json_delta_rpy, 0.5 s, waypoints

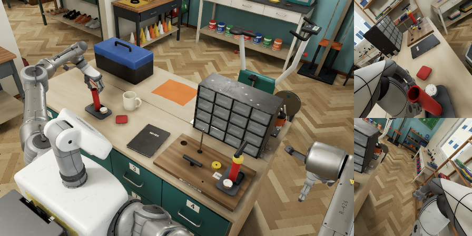R 463 -579 364, 0 0 -100, 93 -36 0, 104, tips 9 -10 133, 25 112 135, 7 113 135, -11 113 131. L 638 577 151, 2 0 -100, -27 96 0, 24, tips 15 -30 133, 25 -74 134, 6 -67 133, -11 -47 60. Base. Camera -200 -466 1026, 67 39 -64, 54 -84 6

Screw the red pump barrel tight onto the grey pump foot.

{"right": {"position": {"x": 0.1, "y": 0.0, "z": 0.2}}, "left": {"position": {"x": -3.1, "y": -2.4, "z": -6.7}, "rotation": {"roll": -0.2, "pitch": 1.1, "yaw": -0.7}, "grip": 0.10, "thumb": {"thumb_x": 0.0, "thumb_y": 1.2, "thumb_z": 0.1}, "index": {"index_x": 0.4, "index_y": -0.8, "index_z": -0.1}, "middle": {"middle_x": 0.5, "middle_y": -0.7, "middle_z": -0.2}, "ring": {"ring_x": 0.0, "ring_y": -0.1, "ring_z": 0.0}}, "base": {"forward": 0.0, "left": -0.1, "turn_left": 0.0}}
